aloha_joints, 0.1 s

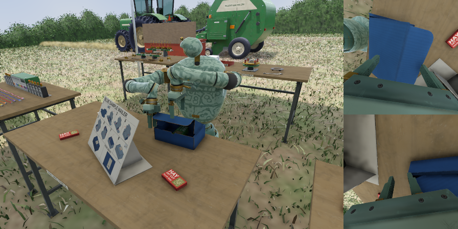R joints 103 35 -79 99 -138 105 126, 610 -134 104, 29 9 -95, -95 13 -28, 36. L joints 119 6 -82 67 -129 129 97, 585 13 198, 0 0 -100, 99 -14 0, 110. Torso joints 173. Base. Camera 1479 347 623, -84 -35 -42, -37 93 -4
[2.076, 0.107, -1.437, 1.164, -2.251, 2.260, 1.701, 1.00, 1.800, 0.603, -1.376, 1.722, -2.400, 1.835, 2.204, 0.33, 0.173, 0.000, 0.000, 0.000]

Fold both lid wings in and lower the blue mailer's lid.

[2.050, 0.103, -1.436, 1.167, -2.261, 2.240, 1.723, 1.00, 1.801, 0.604, -1.376, 1.725, -2.400, 1.836, 2.205, 0.33, 0.173, 0.000, 0.000, 0.000]
